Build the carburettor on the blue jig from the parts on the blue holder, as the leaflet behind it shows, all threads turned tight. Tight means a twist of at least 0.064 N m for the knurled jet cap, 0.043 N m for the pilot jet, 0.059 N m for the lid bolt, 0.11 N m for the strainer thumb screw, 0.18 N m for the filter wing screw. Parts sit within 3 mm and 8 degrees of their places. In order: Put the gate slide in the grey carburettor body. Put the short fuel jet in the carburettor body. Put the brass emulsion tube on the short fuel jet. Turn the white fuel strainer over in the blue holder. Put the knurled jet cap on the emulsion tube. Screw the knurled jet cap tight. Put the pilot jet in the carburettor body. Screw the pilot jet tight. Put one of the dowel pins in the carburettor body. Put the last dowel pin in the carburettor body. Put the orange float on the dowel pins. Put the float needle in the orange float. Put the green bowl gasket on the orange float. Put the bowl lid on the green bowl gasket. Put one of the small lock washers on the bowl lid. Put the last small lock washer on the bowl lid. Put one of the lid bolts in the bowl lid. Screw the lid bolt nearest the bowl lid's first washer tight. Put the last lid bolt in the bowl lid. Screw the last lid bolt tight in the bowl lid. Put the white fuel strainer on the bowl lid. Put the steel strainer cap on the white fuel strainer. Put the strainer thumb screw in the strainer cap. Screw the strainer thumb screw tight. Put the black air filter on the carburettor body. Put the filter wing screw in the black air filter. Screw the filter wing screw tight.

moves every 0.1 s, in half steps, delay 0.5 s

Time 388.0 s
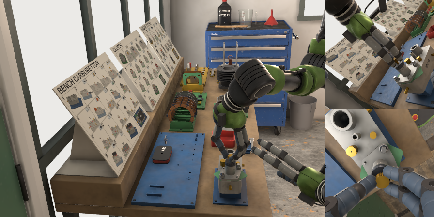C522 R540621464502600498576497435007t500488645i512513646m488512646e617578509 L560610435444494583551576540126t500575645i512426647m488426647e654579426

Rt500499500i500502500m500502500
Rt500498500i500503500m500503500
Rt500497500i500504500m500504500
Rt500493500i500507500m500507500
Ri500505500
Rt500495500
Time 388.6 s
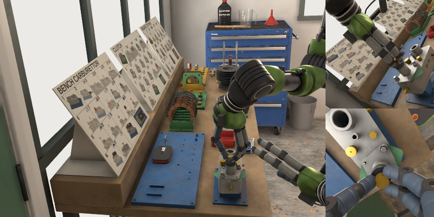C522 R540621464502600498576497435008t500487645i512513647m488512647e617578509 L560610435444494583551576540126t500575645i512426647m488426647e654579426

hold
hold
R502496501
R502488501
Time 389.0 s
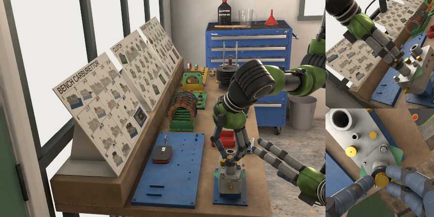C522 R540621464502600498576497435016t500483645i512517647m488516647e617578509 L560610435444494583551576540126t500575645i512426647m488426647e654579426

R504482493500496500500t500492500i500508500m500508500
R507478475501492502500t500489500i500511500m500511500
R510482462503488503500
R513490452503486503500t500495500
R511496459503488503500m500502500
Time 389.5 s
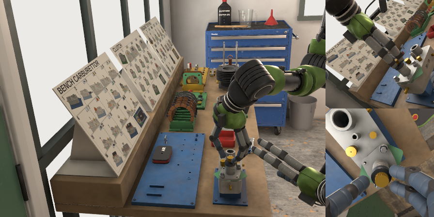C522 R540621464502600498576497435025t500479645i512520647m488520647e617578509 L560610435444494583551576540126t500575645i512426647m488426647e654579426

R509498473
hold
hold
hold
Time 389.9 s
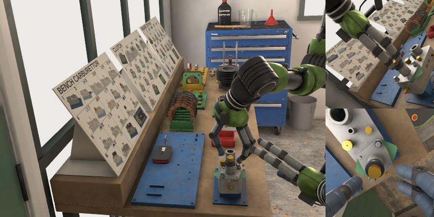C522 R541618459501600499579499439045t500468645i512530647m488531647e617578507 L560610435444494583551576540126t500575645i512426647m488426647e654579426

hold
R509512495
R515522494500498500500
R517524501
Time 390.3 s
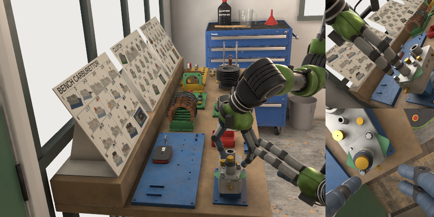C522 R542618456500600500581500442046t500468645i512531647m488531647e616578506 L560610435444494583551576540126t500575645i512426647m488426647e654579426

R515514515
R516506527
R520500534
R523500531
R529502527
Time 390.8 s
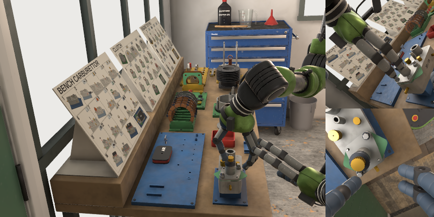C522 R543620455500600500582500442046t500468645i512531647m488531647e617578506 L560610435444494583551576540126t500575645i512426647m488426647e654579426

R536502517
R536500510t500509499
R511498522t500512499
R480496533t500516499
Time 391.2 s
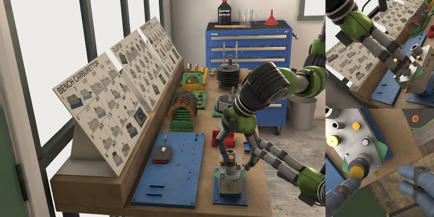C522 R544621457499600499582500443049t500465646i512531647m488531647e619578508 L560611434444494582551576540126t500575645i512426647m488426647e654579425

R448494513t500516498
R438494480
R466500454t500499500
R505504444t500495501
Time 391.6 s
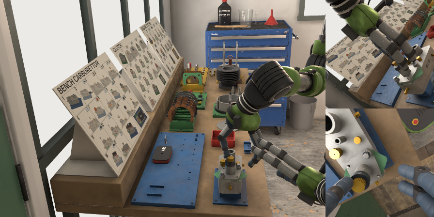C522 R548621461499600500582500443056t500458646i512531647m488531647e622579512 L560610435444494583551576540126t500575645i512426647m488426647e654579426

R527504463t500494501
R531502491
R526500518t500498500
R524500533
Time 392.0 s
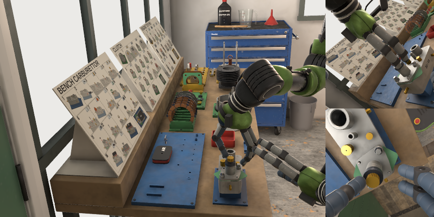C522 R542620461500600500582500443040t500474644i512531647m488531647e620579510 L560610435444494582551576540126t500575645i512426647m488426647e654579425

R523502531
R527502530
R535504521
R537502514t500508500
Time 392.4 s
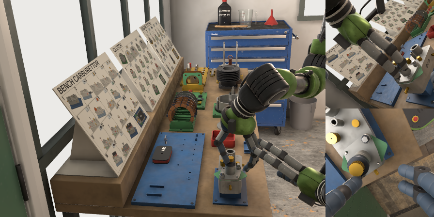C522 R544621456500600500582500443045t500469645i512531647m488531647e618578507 L560610435444494583551576540126t500575645i512426647m488426647e654579426

R513498523t500512499
R480496533499502498500t500515499
R448494513t500515498
R436496481
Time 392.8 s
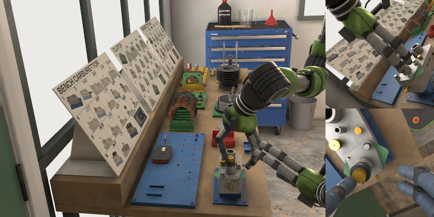C522 R545621459499600500583500444054t500460646i512531647m488531647e621579510 L559611434444494582551576540126t500575645i512426647m488426647e654579425

R466500454t500499500
R505504444t500495501
R527504465
R531502493
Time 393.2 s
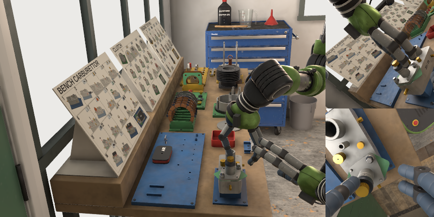C522 R547621463500600500582500443045t500469646i512531647m488531647e623580512 L561610435444494583551577540126t500575645i512426647m488426647e654579426

R526500518
R523500531
R523502531
R527502528
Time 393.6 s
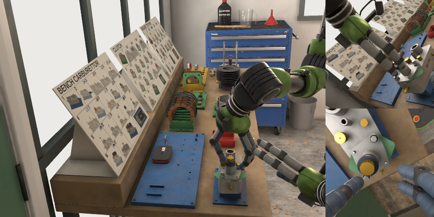C522 R542621456500600500582500442045t500469645i512531647m488531647e617578507 L560611435444494583551576540126t500575645i512426647m488426647e654579425

R537502520
R537500512t500509499
R513498523t500513499
R478496533t500516498
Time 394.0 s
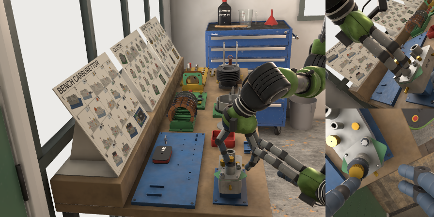C522 R545621457499600499582500443049t500466646i512531647m488531647e619578508 L560610434444494582551576540126t500575645i512426647m488426647e654579426

R448494513t500516498
R436496481
R466500454t500499500
R505504444t500495501
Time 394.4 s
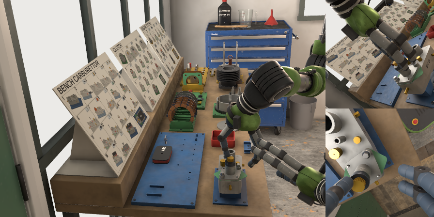C522 R548621461500600500582500443056t500458646i512531647m488531647e622579512 L560610435444494583551576540126t500575645i512426647m488426647e654579426

R527504465t500494501
R531502493
R526500518
R523500531t500499500
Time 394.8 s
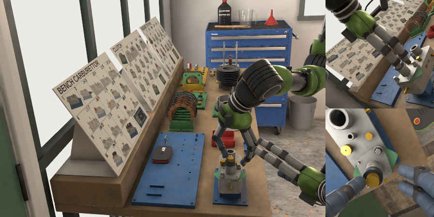C522 R542621461500600500582499443040t500474644i512531647m488531647e620579510 L560610435444494582551576540126t500575645i512426647m488426647e654579425

R523502531
R527502528
R535504521
R537502514t500508499
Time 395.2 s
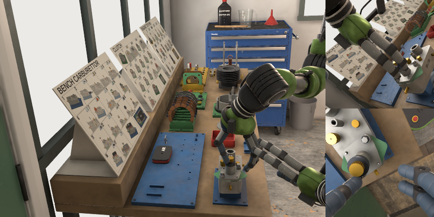C522 R544621456500600500582500442045t500469645i512531647m488531647e618578507 L560610435444494583551576540126t500575645i512426647m488426647e654579426

R514500525t500512499
R481496535t500516499
R450494514t500516499
R436496481t500509499
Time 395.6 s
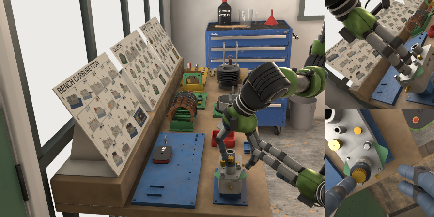C522 R545621459499600500582500443054t500460646i512531647m488531647e621579510 L559611434444494582551576540126t500575645i512426647m488426647e654579425

R465500452t500499500
R505504444t500495500
R527504465
R531502493
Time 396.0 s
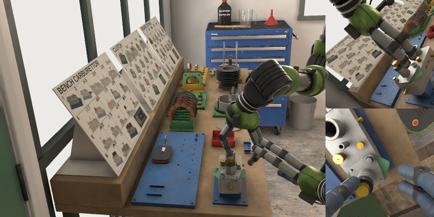C522 R547621463500600500582500443045t500469645i512531647m488531647e623580512 L561610435444494583551577540126t500575645i512426647m488426647e654579426

R526500518
R523500531
R523502531t500500501
R527502528
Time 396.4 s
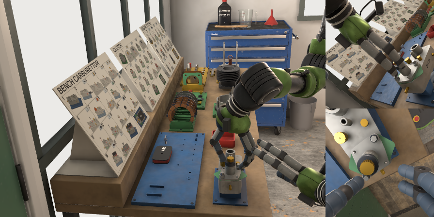C522 R542621457501600500582500443044t500471645i512531647m488531647e617578507 L560611435444494582551576540126t500575645i512426647m488426647e654579425

R535504521t500502500
R538504516t500506499
R515502529t500511499
R482500539t500515499
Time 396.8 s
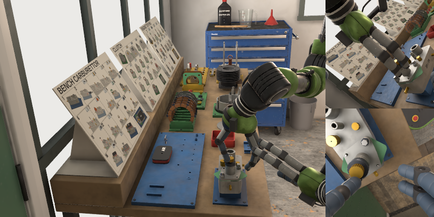C522 R545621457499600499582500443047t500467645i512531647m488531647e619578508 L560610434444494582551576540126t500575645i512426647m488426647e654579426

R451498516t500515499
R437498483t500508499
R465500452t500499500
R504504443t500496500
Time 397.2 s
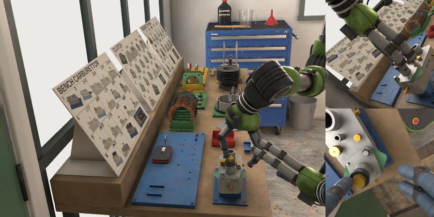C522 R548621460499600500582501443057t500457646i512531647m488531647e622579511 L560610435444494583551576540126t500575645i512426647m488426647e654579426

R527504463
R531502493t500497500
R526500519
R524500533
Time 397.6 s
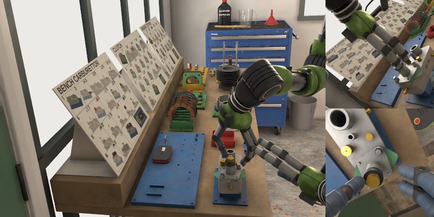C522 R542621462500600500582500443041t500473645i512531647m488531647e620579510 L560610435444494582551576540126t500575645i512426647m488426647e654579426

R523502531
R529502527
R536504517t500505500
R539502505t500509500
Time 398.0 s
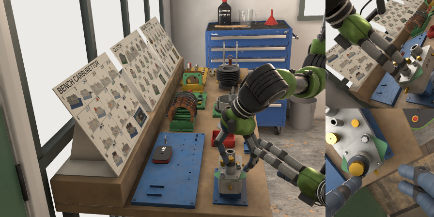C522 R544621456500600500582500442046t500468645i512531647m488531647e618578507 L560610435444494583551576540126t500575645i512426647m488426647e654579426

R533504499t500513499
Rt500516499
Rt500518498
Rt500517498
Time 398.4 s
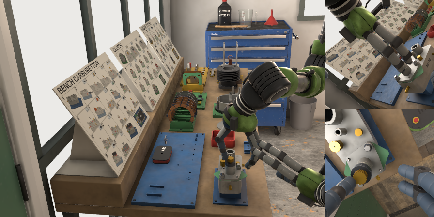C522 R546621459499600500582500443054t500460646i512531647m488531647e621579510 L560611434444494582551576540126t500575645i512426647m488426647e654579425

Rt500512498
Rt500503499
Rt500494501
Rt500492501
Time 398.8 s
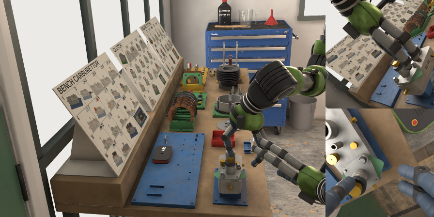C522 R550621461500600500581501442051t500463646i512531647m488531647e623580512 L560610436444494583551577540126t500575645i512426647m488426647e654579426

R504498505t500492501
Rt500492501
Rt500492502
Rt500491502
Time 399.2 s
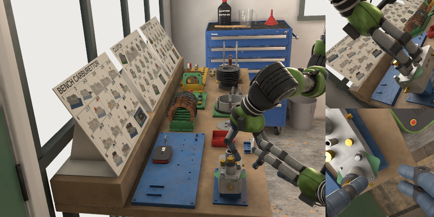C522 R550622459500600500582500442037t500477644i512531647m488531647e623580512 L560610434444494582551576540126t500575645i512426647m488426647e654579425

Rt500491502
Rt500490501
Rt500489501
Rt500489501
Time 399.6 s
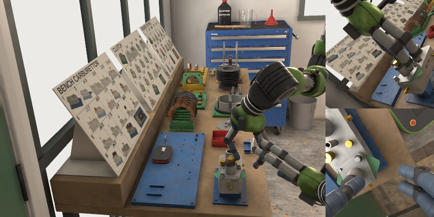C522 R551621460500600500582500443041t500473644i512531647m488531647e623580512 L560610435444494582551576540126t500575645i512426647m488426647e654579425

Rt500489501
R482498518t500489501
R461494538t500489501
R439492534t500488501
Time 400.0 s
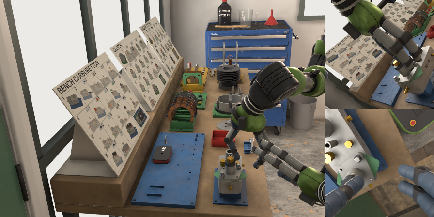C522 R551621460500600500582500442043t500471645i512531647m488531647e623580512 L560610435444494583551576540126t500575645i512426647m488426647e654579425

R423492501
R449498467t500501500
R492504442t500507500
R523506452
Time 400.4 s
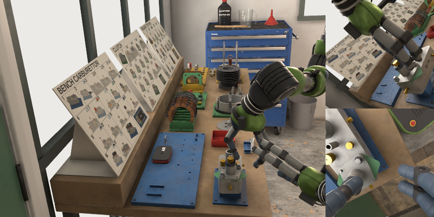C522 R551621461501600500582499442043t500471645i512531647m488531647e623580512 L561610435444494583550576540126t500575645i512426647m488426647e654579425

R533504478t500505500
R527500509t500503499
R523500531
R522500533
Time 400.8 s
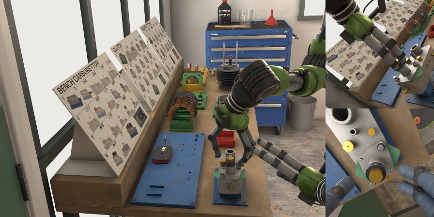C522 R540621460501600500582499442052t500462646i512531647m488531647e617578508 L560611435444494582551576540126t500575645i512426647m488426647e654579425

R525502530
R533502520t500506500
R538500508t500509499
R520498513t500511499
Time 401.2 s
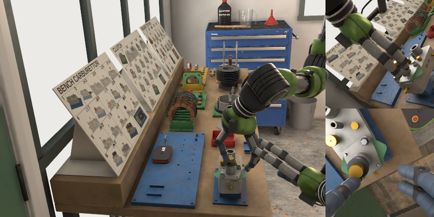C522 R545621457499600499582500443048t500466646i512531647m488531647e619578508 L560610435444494582551576540126t500575645i512426647m488426647e654579426

R490496532t500514499
R457494523t500515498
R436494496t500510498
R452498464t500499500
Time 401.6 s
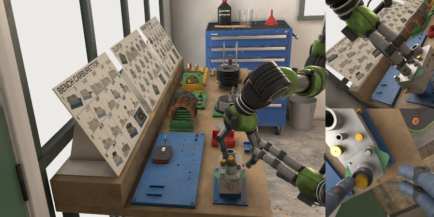C522 R547621461499600500582500443055t500459646i512531647m488531647e621579511 L560610435444494583551576540126t500575645i512426647m488426647e654579426

R492504444t500495501
R522506454t500494501
R532504480
R527500509
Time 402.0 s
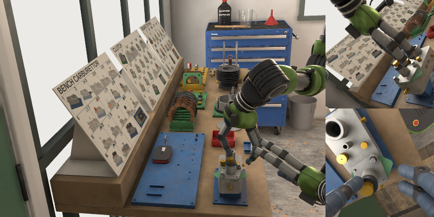C522 R545621464500600500582500443042t500473645i512531647m488531647e622580513 L561610435444494582551576540126t500575645i512426647m488426647e654579426

R523500529
R522500531
R525502530
R533504522
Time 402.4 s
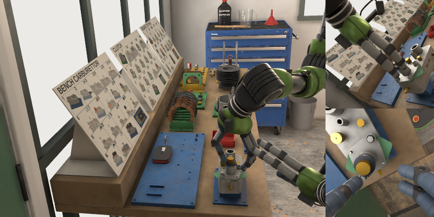C522 R543621456500600500582500442045t500469645i512531647m488531647e617578507 L560610435444494583551576540126t500575645i512426647m488426647e654579425

R539504512t500506500
R523502514t500509500
R491500534t500512500
R459498524t500514499
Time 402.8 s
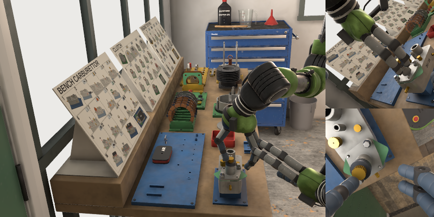C522 R545621458499600499582500443050t500464646i512531647m488531647e620579509 L560611434444494582551576540126t500575645i512426647m488426647e654579425

R435496498t500510499
R452498464t500501500
R492504444t500496500
R522506454
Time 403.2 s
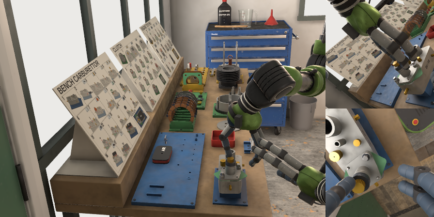C522 R549621462499600500582501443052t500462646i512531647m488531647e623580512 L560610435444494583551577540126t500575645i512426647m488426647e654579426

R532504480
R527500509t500498500
R523500529
R522500531
